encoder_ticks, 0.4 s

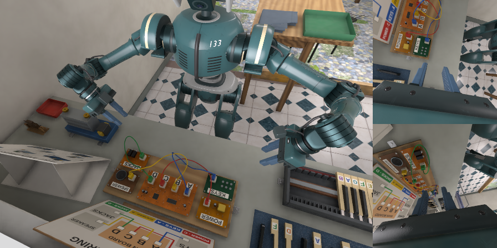R joints 52 53 -29 107 -77 98 138, 426 -209 219, -1 58 -81, -100 0 1, 33. L joints 57 68 -37 101 -71 99 -57, 420 309 214, -1 -49 -87, -100 0 1, 38. Torso joints 361. Base. Camera 768 203 770, -56 -24 -79, -34 94 -5
2643,2655,1713,3268,1173,3162,3617,33,2692,2826,1627,3196,1241,3174,1400,38,361,0,0,2048

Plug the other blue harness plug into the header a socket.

done
